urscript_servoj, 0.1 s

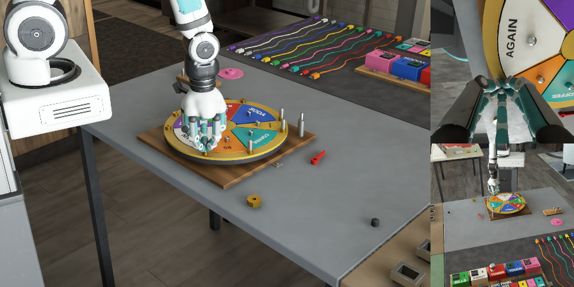R joints 9 26 139 0 15 30, 390 -48 68, 1 0 -100, 78 -63 0, 5, tips 0 -12 146, 10 -4 146, 6 8 146, -6 8 146, -11 -4 146. Torso joints 733. Base. Camera -55 -1105 725, 35 79 -50, 91 -42 -2
servoj([0.1485, 0.4567, 2.4232, 0.0069, 0.2574, 0.5231])
rq_move(247)
set_thumb([0.000, -0.012, 0.146])
set_index([0.010, -0.004, 0.146])
set_middle([0.006, 0.008, 0.146])
set_ring([-0.006, 0.008, 0.146])
set_little([-0.011, -0.004, 0.146])
set_torso([0.733])
set_base([0.000, 0.000, 0.0000])

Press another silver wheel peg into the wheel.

servoj([0.1479, 0.4575, 2.4251, 0.0039, 0.2566, 0.5264])
rq_move(255)
set_thumb([0.000, -0.013, 0.146])
set_ring([-0.007, 0.007, 0.146])
set_torso([0.732])
set_base([0.000, 0.000, 0.0001])
